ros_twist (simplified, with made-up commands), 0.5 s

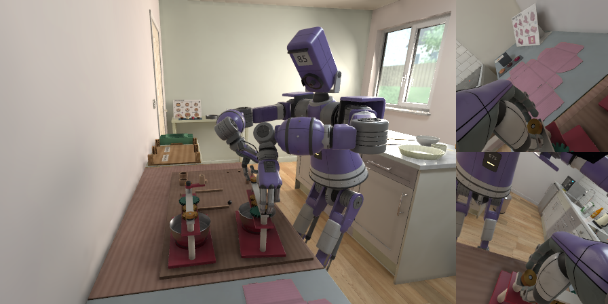R 446 88 179, -1 1 -100, -83 56 1, 29, tips 15 25 124, 23 69 126, 6 69 125, -10 40 66. L 534 301 179, 0 0 -100, -38 -93 0, 29, tips 15 -25 125, 24 -69 125, 7 -69 126, -10 -40 66. Base. Camera 913 870 542, -40 -88 -28, -91 41 0

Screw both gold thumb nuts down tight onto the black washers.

right_twist: {linear: {x: -0.002, y: 0.000, z: 0.000}, angular: {x: 0.00, y: 0.00, z: 0.08}}
right_gripper: {position: 0.007}
right_thumb: {thumb_x: 0.002, thumb_y: 0.004, thumb_z: -0.002}
right_index: {index_x: 0.000, index_y: -0.012, index_z: 0.000}
right_middle: {middle_x: 0.000, middle_y: -0.020, middle_z: 0.002}
right_ring: {ring_x: 0.000, ring_y: 0.000, ring_z: 0.000}
left_twist: {linear: {x: 0.000, y: 0.000, z: 0.001}, angular: {x: 0.01, y: -0.01, z: 0.11}}
left_gripper: {position: 0.007}
left_thumb: {thumb_x: 0.001, thumb_y: -0.012, thumb_z: -0.001}
left_index: {index_x: -0.002, index_y: 0.006, index_z: -0.001}
left_middle: {middle_x: -0.002, middle_y: 0.012, middle_z: 0.000}
left_ring: {ring_x: 0.000, ring_y: 0.000, ring_z: 0.000}
cmd_vel: {linear: {x: 0.000, y: 0.000}, angular: {z: 0.000}}
